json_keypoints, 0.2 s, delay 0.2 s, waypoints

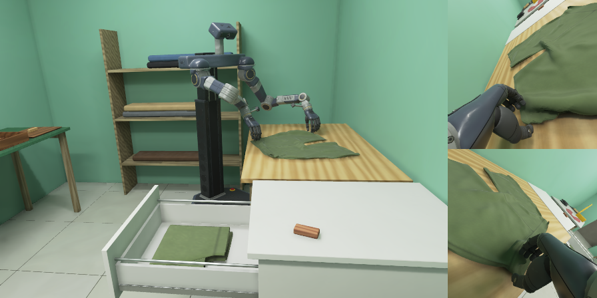R 364 -17 229, 6 -2 -100, 97 -24 7, 41, tips 15 19 124, 21 75 125, 4 75 126, -12 76 122, -28 77 110. L 524 366 230, 6 -4 -100, -88 47 -7, 42, tips 15 -18 125, 21 -75 126, 4 -75 126, -13 -76 122, -27 -78 109. Base. Camera 1594 -1412 747, -71 64 -30, 68 73 -4
{"right": {"points": [355.8, -15.3, 349.2, 333.9, -10.1, 227.4, 393.3, -24.7, 231.5], "thumb": [15.2, 18.7, 124.5], "index": [20.9, 75.2, 125.5], "middle": [4.0, 75.0, 125.5], "ring": [-12.4, 75.5, 122.0], "little": [-27.8, 77.5, 109.6]}, "left": {"points": [517.1, 369.9, 350.2, 497.1, 380.2, 228.3, 551.6, 351.3, 232.6], "thumb": [15.2, -18.2, 124.8], "index": [20.8, -75.0, 125.6], "middle": [3.8, -75.1, 125.6], "ring": [-12.7, -76.0, 121.6], "little": [-27.4, -77.7, 109.5]}, "base": [0.0, 0.0, 0.000]}

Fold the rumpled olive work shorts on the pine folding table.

{"right": {"points": [355.7, -15.6, 339.6, 333.3, -10.2, 217.7, 393.7, -25.1, 221.9], "thumb": [15.3, 17.9, 124.6], "index": [20.9, 74.7, 125.6], "middle": [4.0, 75.4, 125.6], "ring": [-12.4, 76.1, 122.0], "little": [-27.8, 77.3, 109.6]}, "left": {"points": [516.6, 370.3, 338.9, 496.8, 380.5, 217.0, 550.9, 351.8, 221.3], "thumb": [15.2, -18.4, 124.8], "index": [20.8, -75.0, 125.7], "middle": [3.7, -74.8, 125.2], "ring": [-12.7, -75.8, 121.5], "little": [-27.4, -78.4, 109.5]}, "base": [0.0, 0.1, 0.000]}
